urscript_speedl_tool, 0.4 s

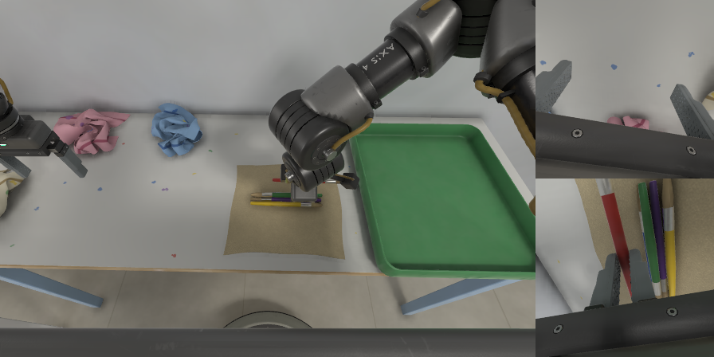R 72 499 346, 1 89 45, -1 45 -89, 12. L -450 432 323, 0 100 0, -100 0 0, 110. Base. Head 0 55. Camera 570, 0 82 57, 100 0 0

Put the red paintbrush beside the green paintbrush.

speedl(in_tool([-0.095, 0.067, 0.020, 0.03, 0.00, 0.00]), a=5) # right
rq_move(231) # right
speedl(in_tool([0.000, 0.000, 0.000, 0.00, 0.00, 0.00]), a=5) # left
rq_move(0) # left
set_base([0.000, 0.000, 0.000])
set_head([0.00, 0.00])
